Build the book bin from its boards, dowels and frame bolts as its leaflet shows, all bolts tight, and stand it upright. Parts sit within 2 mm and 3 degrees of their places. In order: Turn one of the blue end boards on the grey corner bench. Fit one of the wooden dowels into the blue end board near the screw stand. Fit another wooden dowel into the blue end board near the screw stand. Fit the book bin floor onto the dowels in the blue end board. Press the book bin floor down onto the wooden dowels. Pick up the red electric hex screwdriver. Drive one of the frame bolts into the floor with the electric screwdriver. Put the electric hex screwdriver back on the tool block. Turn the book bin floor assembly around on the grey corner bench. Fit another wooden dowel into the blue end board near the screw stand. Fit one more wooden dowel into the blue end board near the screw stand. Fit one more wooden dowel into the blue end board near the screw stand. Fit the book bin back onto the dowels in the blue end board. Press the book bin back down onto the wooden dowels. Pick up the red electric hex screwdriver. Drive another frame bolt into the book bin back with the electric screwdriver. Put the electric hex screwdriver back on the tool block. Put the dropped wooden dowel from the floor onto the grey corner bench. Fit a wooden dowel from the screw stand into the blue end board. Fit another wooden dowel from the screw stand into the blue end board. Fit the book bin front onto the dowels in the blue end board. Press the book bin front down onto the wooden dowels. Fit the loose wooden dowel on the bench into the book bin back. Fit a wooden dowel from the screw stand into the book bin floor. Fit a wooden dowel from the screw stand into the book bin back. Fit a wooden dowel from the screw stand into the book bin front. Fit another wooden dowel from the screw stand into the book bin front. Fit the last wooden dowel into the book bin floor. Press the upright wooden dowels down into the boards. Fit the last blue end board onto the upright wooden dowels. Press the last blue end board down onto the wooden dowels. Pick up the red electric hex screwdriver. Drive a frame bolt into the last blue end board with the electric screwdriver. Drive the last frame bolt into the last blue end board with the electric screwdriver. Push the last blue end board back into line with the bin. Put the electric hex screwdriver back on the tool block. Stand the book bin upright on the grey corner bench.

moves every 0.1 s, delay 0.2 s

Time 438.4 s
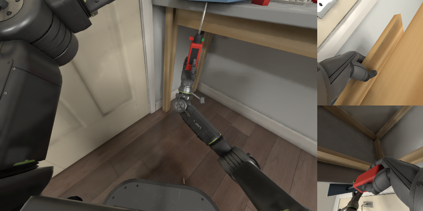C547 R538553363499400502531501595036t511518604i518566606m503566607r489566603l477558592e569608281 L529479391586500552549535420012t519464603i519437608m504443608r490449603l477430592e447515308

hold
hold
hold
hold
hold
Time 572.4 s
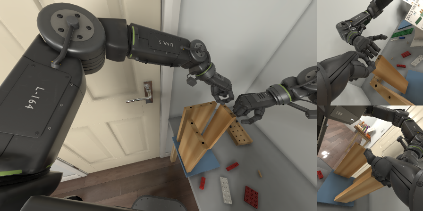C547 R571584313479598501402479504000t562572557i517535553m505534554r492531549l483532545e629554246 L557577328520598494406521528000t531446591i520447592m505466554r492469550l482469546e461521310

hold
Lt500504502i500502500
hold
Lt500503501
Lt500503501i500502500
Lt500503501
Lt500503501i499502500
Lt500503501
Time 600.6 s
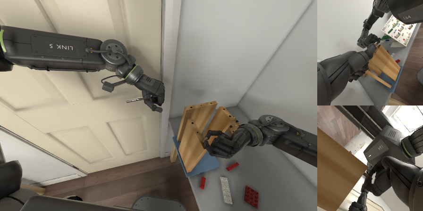C547 R535580291407502537463496407000t514530590i516546591m505538554r491535548l482535544e629565241 L500574317519598494406520528000t561428558i517465553m504466553r492469549l482469546e407519295

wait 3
Rt501507497i501492495
R500501499t502511495i503489493
Rt502512494i503487492
R500502499t502512494i503487491m500500499r500501499l500500499
R499504499
R499505499t503512494
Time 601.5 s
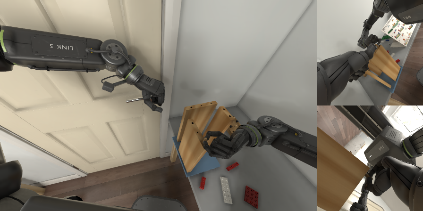C547 R535582291407502537463496407000t514531590i516546591m505538554r491535548l482535544e629565241 L500574317519598494406520528000t561428558i517465553m504466553r492469549l482469546e407519295

R500506499
R500507499
hold
hold
hold
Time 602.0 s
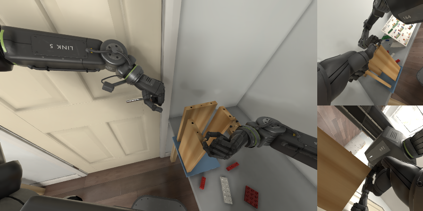C547 R535583291407502537463496407000t512531590i516545592m505538553r491536547l481535543e629566241 L500574317519598494406520528000t561428558i517465553m504466553r492469549l482469546e407519296

hold
R500501499t503506498i502493496
R500500499t499500500i500499500
R500499499t500499500i500501500
R499498499t500498500i498502500
R500498499t500498500i499502500
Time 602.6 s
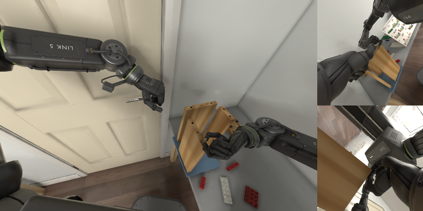C547 R535584291407502537463496407000t512531590i518545592m505538553r491536547l481535543e629566241 L500574317519598494406520528000t561428558i517465553m504466553r492469549l482469546e407519295

R501497498t500497500i499503500
R504497496t501493500i499509499m500499503r500498502l500500501
R509495494t502495500i499508499m500499506r500498503l501498505
R519490491i499505500m500499506r500498506l500499504
R528484491499501500500t502499500m500500505l500499502
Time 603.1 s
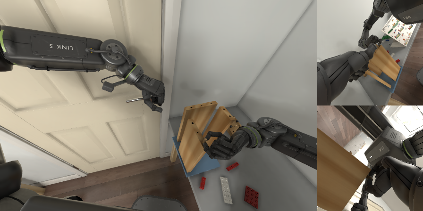C547 R535583291407502537463496407004t512527590i515550592m505537554r491536548l481535543e629565240 L500574317519598494406520528000t561428558i517465553m504466553r492469549l482469546e407519295

R528483506495506502500m500500504l501499502
R523484526491512503500r500500502l501499502
R518486541488516504500r500500502
R516487547487517504500
R517487546487518505500l500500501
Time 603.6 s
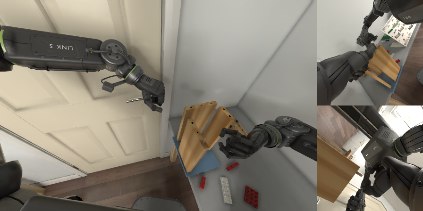C547 R546577292410503543457491410010t514523590i514555592m505536562r491534554l482532548e631560233 L500574317519598494406520528000t561428558i517465553m504466553r492469549l482469546e406519296

R518487545487518505500
R520487543486518506500l500500501e500499507
R522487542486518507500
R523487541486518508500
R523487540486517508500
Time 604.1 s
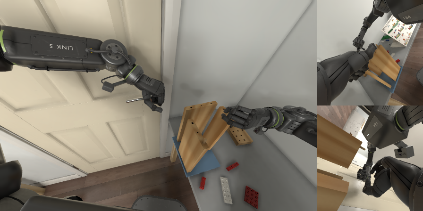C547 R554572313423508563438471427010t514523590i514555592m505536562r491534555l482532549e630561236 L500574317519598494406520528000t561428558i517465553m504466553r492469549l482469546e406519295

R524488538486516508500
R526488536486516509500
R527489534486516509500
R527489532486516510500
R527491531485516510500
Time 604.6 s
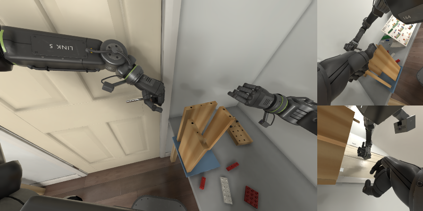C547 R565567331438515577428450452010t514523590i514555592m505536562r491534555l482532550e630561239 L500574317519598494406520528000t561428558i517465553m504466553r492469549l482469546e406519295

R527492529485516510500
R527494527485515510500
R527495526486515510500
R526497524486515510500
R525499523485515510500
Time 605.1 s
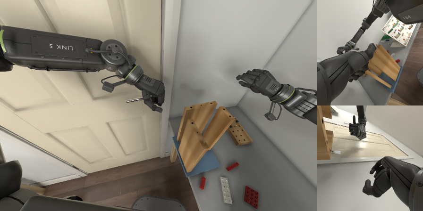C547 R578564345454526585429432482010t514523590i514555592m505536562r491534555l482532550e630561241 L500574317519598494406520528000t561428558i517465553m504466553r492469549l482469546e406519295

R524502521485515510500
R523504520485516509500
R521508518485516508500
R520510516485517507500
R518514514485517506500
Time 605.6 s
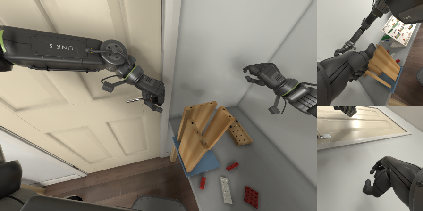C547 R589564355467539586439421513010t514523590i514555592m505536562r491534555l482532550e629561243 L500574317519598494406520528000t561428558i517465553m504466553r492469549l482469546e406519295

R516519513485518505500
R513523511486518503500
R510528510487519502500
R508532508488519501500
R508536507488520502500
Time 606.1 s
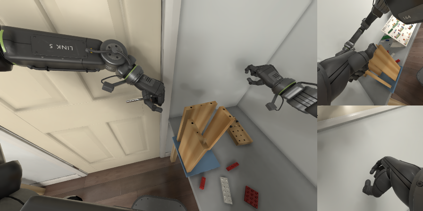C547 R598571362482554582452422541010t514523590i514555592m505536562r491534555l482532550e629560244 L500574317519598494406520528000t561428558i517465553m504466553r492469549l482469546e406519295

R508538507488520503500
R509539507489521504500
R509539508490520505500
R510539508490520506500
R511537507490520507500
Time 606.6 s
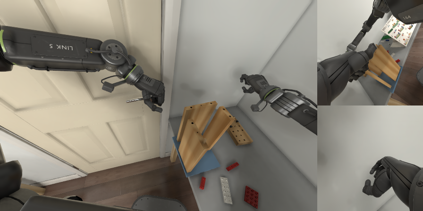C547 R603588366504570572473432568010t514523590i514555592m505536562r491534555l482532550e627568247 L500574317519598494406520528000t561428558i517465553m504466553r492469549l482469546e406519295

R511537506489520507500
R511536505489519507500
R511536505489519507500
R510535503489518508500
R509534502489518508500
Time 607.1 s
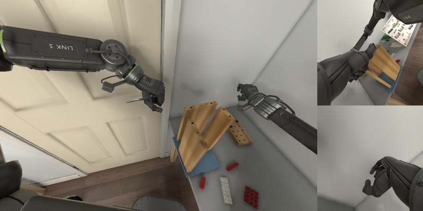C547 R608605369515581557502442582010t514523590i514555592m505536562r491534555l482532550e623578252 L500574317519598494406520528000t561428558i517465553m504466553r492469549l482469546e406519295

R507533500489518508500
R506533499488518508500
R504533497488518509500
R502532496488518509500
R500531494488517509500
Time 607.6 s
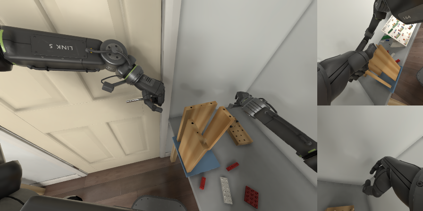C547 R613621369517591538531459586010t514523590i514555592m505536562r491534555l482532550e618584259 L500574317519598494406520528000t561428558i517465553m504466553r492469549l482469546e406519295

R499530493488517509500e486507518
R496529491488516510500
R494528491488516510500
R493525491488514509500
R493521492490512507500
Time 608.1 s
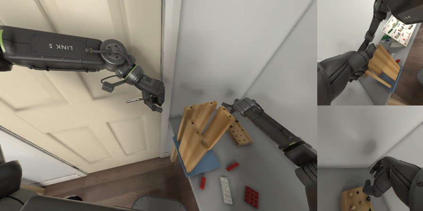C547 R613635366510598517557480579010t514523590i514555592m505536562r491534555l482532550e612588266 L500574317519598494406520528000t561428558i517465553m504466553r492469549l482469546e406519295

R495516493492510506500
R496511494495507504500
R498506496497504502500
hold
hold
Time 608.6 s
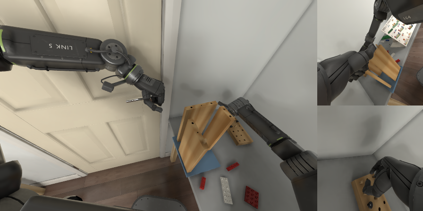C547 R611644363501600502572498570010t514523590i514555592m505536562r491534555l482532550e607591270 L500574317519598494406520528000t561428558i517465553m504466553r492469549l482469546e406519295

hold
hold
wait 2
R500499499
hold
hold
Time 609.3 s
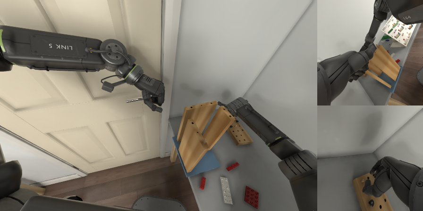C547 R611645362500600500573500568010t514523590i514555592m505536562r491534555l482532550e606591271 L500574317519598494406520528000t561428558i517465553m504466553r492469549l482469546e406519295

R500509498
R499518497499500501500
R499521497
R498517498
R499512498
R500509499
R500505499
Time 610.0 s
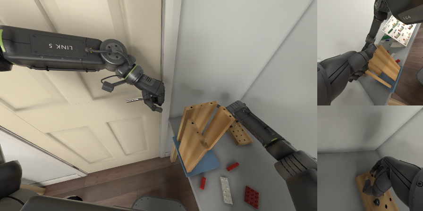C547 R610651362499600499573501569010t514523590i514555592m505536562r491534555l482532550e604593271 L500574317519598494406520528000t561428558i517465553m504466553r492469549l482469546e406519295

hold
hold
hold
Rt500505500i501495500
hold
Ri501495500
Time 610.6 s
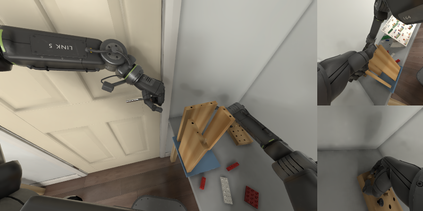C547 R611654362499600500573501569010t514523590i514555592m505536562r491534555l482532550e604594271 L500574317519598494406520528000t561428558i517465553m504466553r492469549l482469546e406519295

Ri500495500
Ri500495500
Rt500501500i500495500
Rt500503500i501495500
Rt500499500i500499500
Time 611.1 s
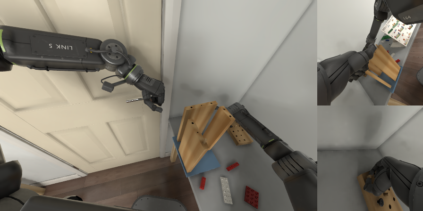C547 R611654362499600500573501569001t515528590i515547592m505536562r491534555l482532550e604594271 L500574317519598494406520528000t561428558i517465553m504466553r492469549l482469546e406519295

Rt501502499i501497498
Rt501505497i501495496m500500498r500500498l501501498
Rt501508496i501493495m500500497
Ri501494496r500500497
Ri502493497m500500497l500500498
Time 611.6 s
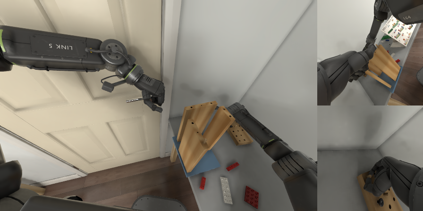C547 R611654362499600500573501569000t515529590i516545591m505537561r491534554l482533549e604594271 L500574317519598494406520528000t561428558i517465553m504466553r492469549l482469546e406519295

Rm500500497r500500498
Rr500500498l500500498
Rt501507497i499493496m500500497r500500498l500500498
hold
Rm500500498r500500498l500501498
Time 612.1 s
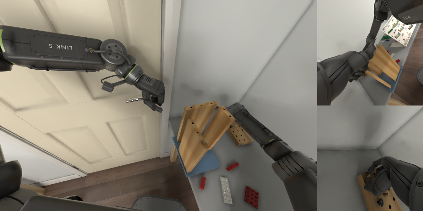C547 R611654362499600500573501569000t514530590i519545592m505537557r492534552l482533546e604594271 L500574317519598494406520528000t561428558i517465553m504466553r492469549l482469546e406519295

Rt501504498i500495497l500500499
Rt500501500i502499500m500500501r500500501l500500501
Rt500499500i502501500
Rt500498500i502502500
Rt500498500i501502500
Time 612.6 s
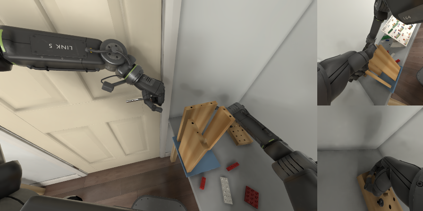C547 R611654362499600500573501569000t514529590i516545592m505537555r492533549l482534544e604594271 L500574317519598494406520528000t561428558i517465553m504466553r492469549l482469546e406519295

Rt500497500i500503500
Rt499494500i499509500m500500502r500500501l500500501
Rt500495500i498508499m500500504r500500502
Rt500498500m500500505l500500502
Ri498502500m500500504r500500502l500500502
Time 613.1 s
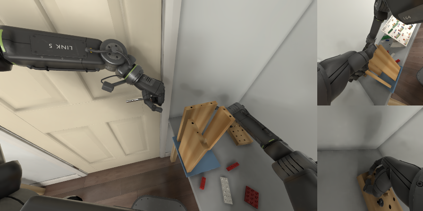C547 R611654362499600500573501569005t514525590i518550592m505537556r492533551l482533546e604594271 L500574317519598494406520528000t561428558i517465553m504466553r492469549l482469546e406519295

Rm500500503r500500502
hold
R499497499i499500500r500500502l501500501
R499493499
R500489499
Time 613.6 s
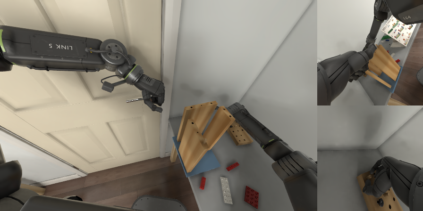C547 R611654362499600500573501569010t514524590i515556592m505536562r492533554l481533548e604594271 L500574317519598494406520528000t561428558i517465553m504466553r492469549l482469546e406519295

R500487499l500500501
R500486499
R500486499
R499487499
hold
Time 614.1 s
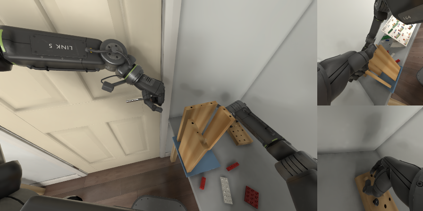C547 R611649362499600500573501568010t514524590i514556592m505536562r492533555l482533550e605593271 L500574317519598494406520528000t561428558i517465553m504466553r492469549l482469546e406519295

R499496499
hold
hold
R499507498
R499514498
R499516498
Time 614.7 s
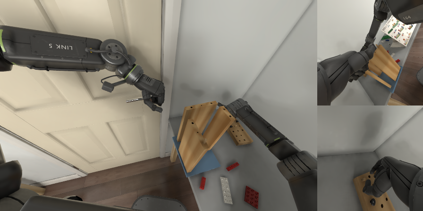C547 R610647362499600500573501568010t514524590i514556592m505536562r492533555l482533550e606592271 L500574317519598494406520528000t561428558i517465553m504466553r492469549l482469546e406519295

R500512499
R500509499
R500507498
hold
hold
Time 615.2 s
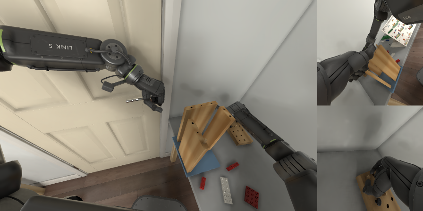C547 R610652361499600499573501569010t514524590i514556592m505536562r492533555l482533550e604594271 L500574317519598494406520528000t561428558i517465553m504466553r492469549l482469546e406519295

R499500499
hold
hold
Rt500502500i500497500
Rt501504500i501495500
hold
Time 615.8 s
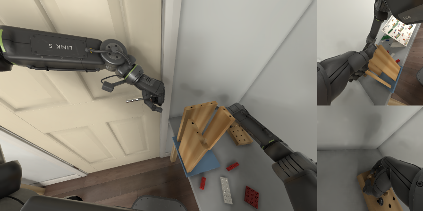C547 R610654361499600500573501569010t514524590i514556592m505536562r492533555l482533550e604594271 L500574317519598494406520528000t561428558i517465553m504466553r492469549l482469546e406519295

Rt500503500i500495500
Ri500495500
Rt500502500i501495500
Ri501495500
Rt500503500i501495499
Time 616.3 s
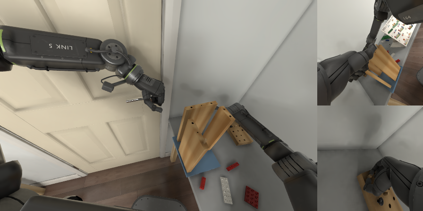C547 R610654361499600500573501569002t515528590i515549592m505536562r492533555l482533550e604594271 L500574317519598494406520528000t561428558i517465553m504466553r492469549l482469546e406519295

Rt500499500i500499499
Rt500503498i500497497m500500499r500501499l500500499
Rt501506497i501494496m500500497r500500497l500500498
Rt501507496l501500498
Rt501507497i501493497m500500497l501500498
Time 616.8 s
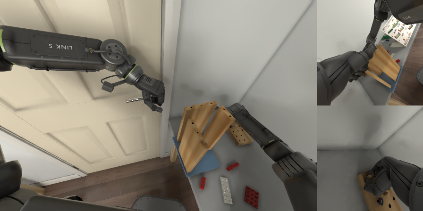C547 R610654361499600500573501569000t514528590i516546591m505536562r492534555l482533550e604594271 L500574317519598494406520528000t561428558i517465553m504466553r492469549l482469546e406519295

Rt501505498i501494497m500500497r500500498l501501498
Rt501503499i501496498r500500498l500500498
Rt500502500i500497499m500500497r500500498l500500498
Rr500501498l500500498
Rt500502499m500501498
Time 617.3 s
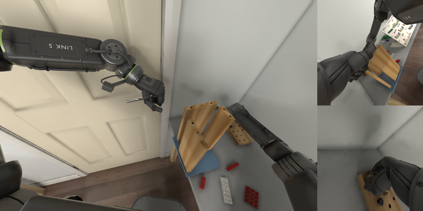C547 R610654361499600500573501569000t515530590i516545591m506537557r492533551l482534546e604594271 L500574317519598494406520528000t561428558i517465553m504466553r492469549l482469546e406519295

hold
R500497499m500500501
R500494499i500498499l500500501
R500490499
R500488499r500500501e503494501
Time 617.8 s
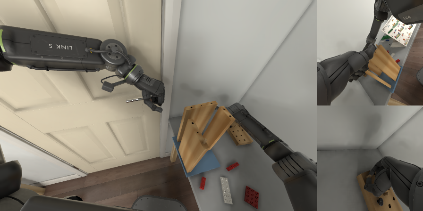C547 R610653361499600499573501569000t514529590i516545592m506537556r492534550l482534545e604594271 L500574317519598494406520528000t561428558i517465553m504466553r492469549l482469546e406519295

R500487499t500502500i500497499m500500501e504493501
R500486499
R499483499i500498499
R499480499t500501500i500498499
R499483499t500502499i500498499
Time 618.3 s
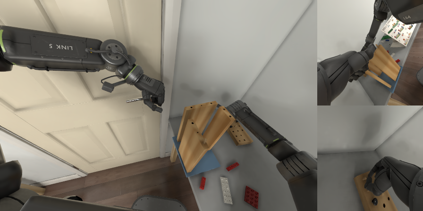C547 R611649361499600500573501568000t515531590i516543591m506537557r492534551l482534546e606592271 L500574317519598494406520528000t561428558i517465553m504466553r492469549l482469546e406519295

Ri500497499
Rt500503499m500500499r500501499
Rt500502500i500498499l500500499
Rl501500500
hold
R500499499m500500501r500500501l500500501
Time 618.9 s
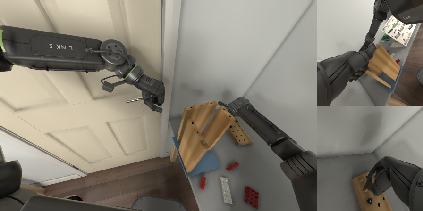C547 R610644361499600500573501569000t514532590i516542591m506537556r492535550l482534546e607591270 L500574317519598494406520528000t561428558i517465553m504466553r492469549l482469546e406519295

hold
Ri500499499l500500501
R499499499t500498500i499504500m500500502r500500501l500500501
Rt500493502i499510501m499501503r500498503l501499502
Rt500491501i498513501m499501503r500499504l500499503
Rm500501503r500499503l500499503
Rm500500502
Rr500500501
hold
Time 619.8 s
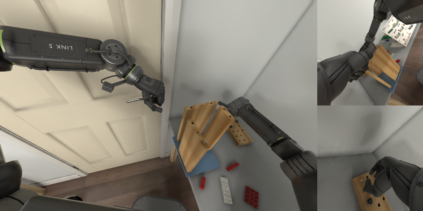C547 R610644361499600500573501569006t514526591i515552592m505537560r492534554l482533548e607591270 L500574317519598494406520528000t561428558i517465553m504466553r492469549l482469546e406519295

Rm500499501
hold
R500500499
R500501499
R499503499
R499504499
R499505499
R500505499501500499500
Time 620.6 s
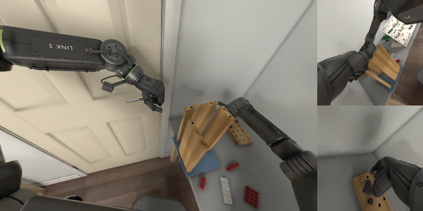C547 R610645361499600500573501569010t514523591i514556592m505536562r492534555l482533550e607591270 L500574317519598494406520528000t561428558i517465553m504466553r492469549l482469546e406519295

R500504499
hold
R499501499
hold
hold
